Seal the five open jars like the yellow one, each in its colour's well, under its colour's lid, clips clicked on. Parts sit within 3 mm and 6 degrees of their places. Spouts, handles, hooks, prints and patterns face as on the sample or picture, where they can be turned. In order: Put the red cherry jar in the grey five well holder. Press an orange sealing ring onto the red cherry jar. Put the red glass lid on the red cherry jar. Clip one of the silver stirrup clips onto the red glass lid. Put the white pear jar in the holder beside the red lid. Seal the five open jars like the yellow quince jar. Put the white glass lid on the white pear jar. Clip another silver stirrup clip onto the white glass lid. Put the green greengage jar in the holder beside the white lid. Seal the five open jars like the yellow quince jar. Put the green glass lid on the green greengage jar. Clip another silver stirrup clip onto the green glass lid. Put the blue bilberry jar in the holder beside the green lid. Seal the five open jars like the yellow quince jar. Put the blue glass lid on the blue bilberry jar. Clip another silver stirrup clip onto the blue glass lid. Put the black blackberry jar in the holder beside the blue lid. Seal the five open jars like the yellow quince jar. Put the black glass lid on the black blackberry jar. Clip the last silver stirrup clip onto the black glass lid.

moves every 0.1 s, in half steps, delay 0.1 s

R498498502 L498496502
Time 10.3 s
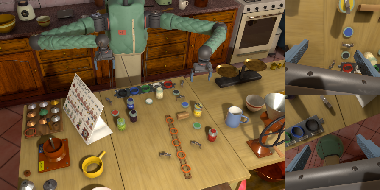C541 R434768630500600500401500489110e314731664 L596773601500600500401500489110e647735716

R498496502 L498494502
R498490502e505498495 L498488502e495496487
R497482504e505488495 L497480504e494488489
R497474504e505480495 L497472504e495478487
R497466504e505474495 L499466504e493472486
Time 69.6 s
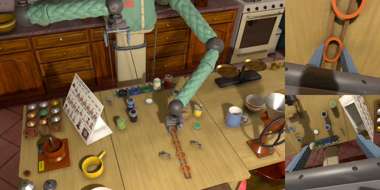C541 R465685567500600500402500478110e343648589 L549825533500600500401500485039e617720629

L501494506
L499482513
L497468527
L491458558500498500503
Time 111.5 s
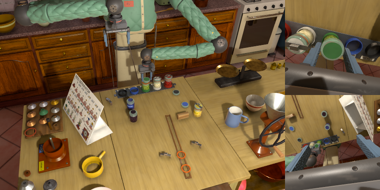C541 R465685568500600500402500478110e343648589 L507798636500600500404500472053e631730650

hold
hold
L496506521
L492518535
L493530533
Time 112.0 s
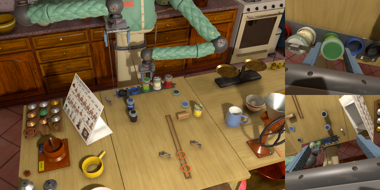C541 R465685567500600500402500478110e343648589 L506799638500600500404500472053e630732652

L497532519e495510504
L499522509
L501508503
hold
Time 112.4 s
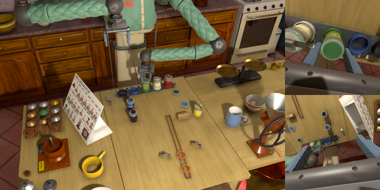C541 R465685568500600500402500478110e343648589 L506805642500600500404500472053e629734653

L501498503500500500513
hold
hold
hold
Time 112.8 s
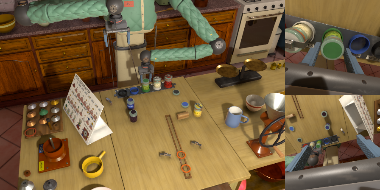C541 R465685568500600500402500478110e343648589 L505805642500600500404500472066e629735653

hold
hold
L503480499
L507462493500502500500
L518448471500506500500
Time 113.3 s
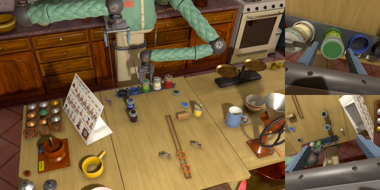C541 R465685568500600500402500478110e343648589 L506803641500600500404500472066e630733652

L533448445500510500470
L547468419500512500500e535434482
L559492400500516500500e535436487
L564506389500516500500e530444491
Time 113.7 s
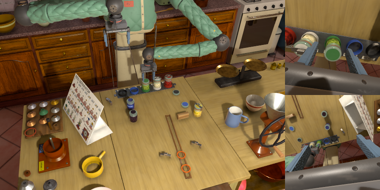C541 R465685568500600500402500478110e343648589 L513795628500600500402500480054e636721649

L563510391500516500500e523454491
L562512388499518502500e516456489
L562512392499518502500e510462488
L562510392498518499500e505468484
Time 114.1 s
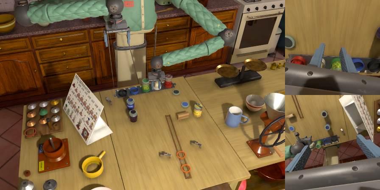C541 R466685567500600500402500478110e343648589 L526798604500600501400500492036e641712648

L562510392498518499500e499474480
L563512391500516500500e493478477
L563512391500516500500e490482475
L561510390498518499500e485484471
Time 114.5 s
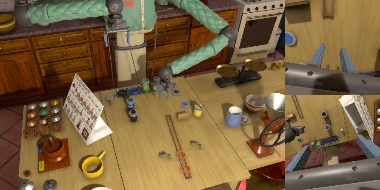C541 R465685568500600500402500478110e343648589 L539801580500600501400500505036e641707644

L560510391497518501500e479490470
L563510391498518499500e474492467
L562512395500516500500e469498463
L560510391500516500500e462500459
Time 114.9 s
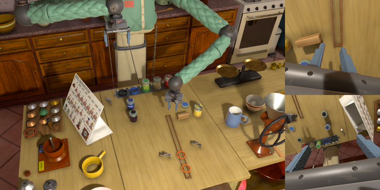C541 R466685568500600500402500478110e343648589 L552804557500600501402500518036e637704638

L563512391498518499500e455504455
L561510390498518499500e449506453
L563510391497516501500e442510449
L562510388497518501500e433512445
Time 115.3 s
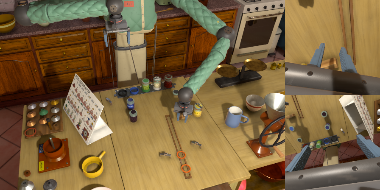C541 R466685568500600500402500478110e343648589 L563806536500600501404500529036e632704632

L562512392498518499500e422516440
L555510402498516499500e416518442
L548508417498512499500e416518446
L537504438498510499500
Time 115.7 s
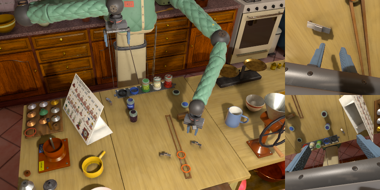C541 R465685567500600500402500478110e343648589 L577809511499600501409499541036e617705620

L522502462498506499500
L512500484
hold
hold
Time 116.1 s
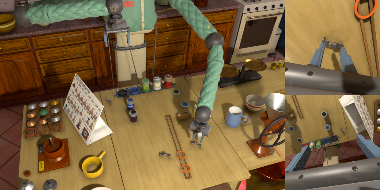C541 R465685567500600500402500478110e343648589 L581810503500600501411499545036e612706618

hold
L500516507500502500500
L501532510500504500500
L501542510
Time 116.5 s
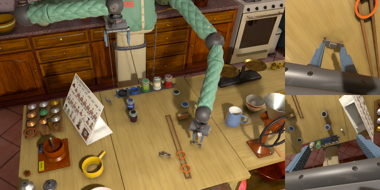C541 R465685568500600500402500478110e343648589 L581813504500600500411499546036e611708618

L503534507498502499464
L503522507
L502504504
hold
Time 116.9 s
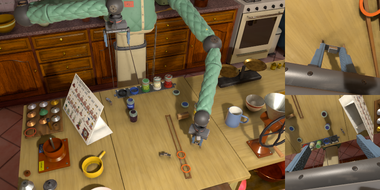C541 R465685567500600500402500478110e343648589 L582819504500600500412500547020e609711618

L500494504
L497478508500498500500
L492460516
L478450545500492500500e531478510
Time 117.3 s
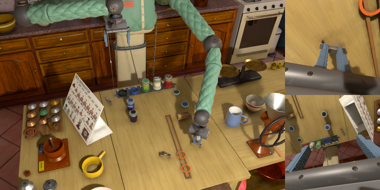C541 R465685567500600500402500478110e343648589 L581817505500600500411500546019e612709619

L459450578500488500500e550476525
L448456604500484500500e559482538
L438466615502482501500e549494538
L435476620502480501500e540502535
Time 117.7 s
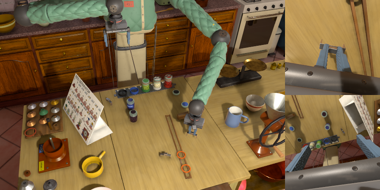C541 R465685568500600500402500478110e343648589 L572808521501600499407501538019e628703628

L431478622502480501500e535502534
L432478621502480501500e530504531
L432478621502480501500e526506531
L434478622502482501500e521510527
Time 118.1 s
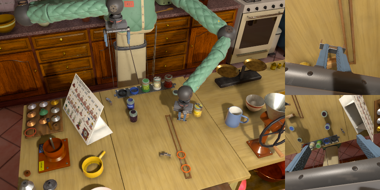C541 R465685568500600500402500478110e343648589 L558803546501600499403501524019e637702637

L433478623502482501500e517512525
L433478623502480501500e512514522
L434478622502480501500e507518519
L435478620502480501500e504520517
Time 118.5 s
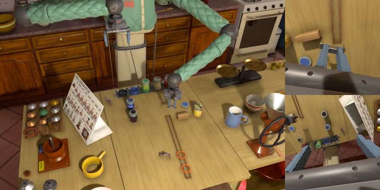C541 R466684568500600500402500478110e343648589 L544799571500600499401500510019e641704643

L434478619502482501500e500524512
L432476621500482500500e495526508
L434478622500480500500e491528506
L434476619502480501500
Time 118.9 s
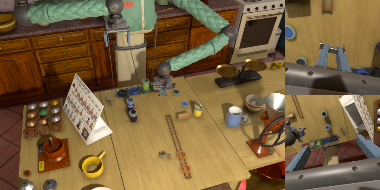C541 R466685568500600500402500478110e343648589 L530794596500600499400500497019e642709646

L433476623502480501500
L435476620500482500500e475542498
L435480620500482500500e468544494
L438488612502482501500e464550496
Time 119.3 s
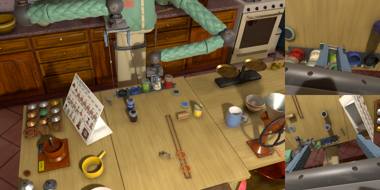C541 R465685568500600500402500478110e343648589 L516790621500600499402500482019e637718647

L448498597502484501500e464552501
L466512568500490500500e472542503
L481522538500494500500e483526504
L495518516e493512503
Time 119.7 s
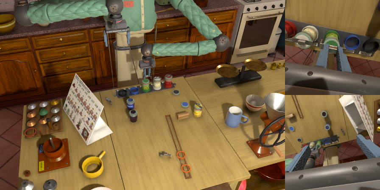C541 R465685568500600500402500478110e343648589 L506791638500600500404500473019e631727647

hold
hold
hold
L499510513500502500500
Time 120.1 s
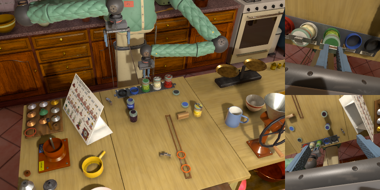C541 R466685567500600500402500478110e343648589 L506792639500600500404500472019e631728648

L496524521
L496532517
L500532507
L502534504
